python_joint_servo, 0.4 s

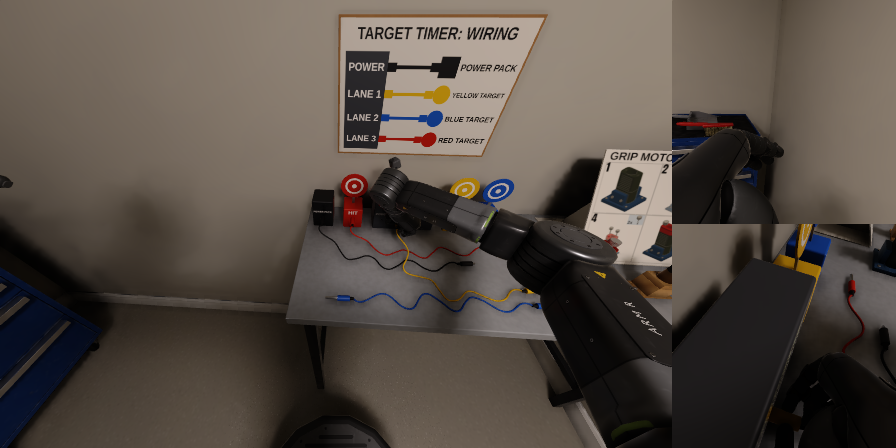R joints 84 24 -84 74 -130 97 -27, 631 -186 31, 42 19 -89, -8 -97 -24, 2, tips 15 35 106, 18 59 108, 6 45 63, -10 43 56, -22 42 51. L joints 66 103 -24 138 49 -96 118, 361 482 377, 78 16 -60, -9 -93 -36, 96, tips 15 12 123, 21 -106 124, 4 -106 125, -13 -107 122, -28 -104 102. Torso joints 257. Base. Head 0 38. Camera 112 2 503, 74 0 -67, 0 -100 0
right.servo_j([1.458, 0.420, -1.463, 1.296, -2.267, 1.700, -0.466])
right.gripper.move(0.002)
right.move_thumb(0.015, 0.035, 0.106)
right.move_index(0.018, 0.059, 0.108)
right.move_middle(0.006, 0.045, 0.063)
right.move_ring(-0.010, 0.043, 0.056)
right.move_little(-0.022, 0.042, 0.051)
left.servo_j([1.160, 1.793, -0.415, 2.411, 0.852, -1.670, 2.061])
left.gripper.move(0.096)
left.move_thumb(0.015, 0.012, 0.123)
left.move_index(0.021, -0.106, 0.124)
left.move_middle(0.004, -0.106, 0.125)
left.move_ring(-0.013, -0.107, 0.122)
left.move_little(-0.028, -0.104, 0.102)
torso.move(0.257)
base.move(0.000, 0.000, 0.000)
head.move(0.000, 0.664)

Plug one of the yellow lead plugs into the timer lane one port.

right.servo_j([1.459, 0.421, -1.463, 1.296, -2.266, 1.700, -0.470])
right.gripper.move(0.012)
right.move_thumb(0.016, 0.026, 0.105)
right.move_index(0.017, 0.068, 0.107)
right.move_middle(0.006, 0.044, 0.067)
right.move_ring(-0.010, 0.042, 0.058)
right.move_little(-0.021, 0.040, 0.054)
head.move(0.001, 0.663)
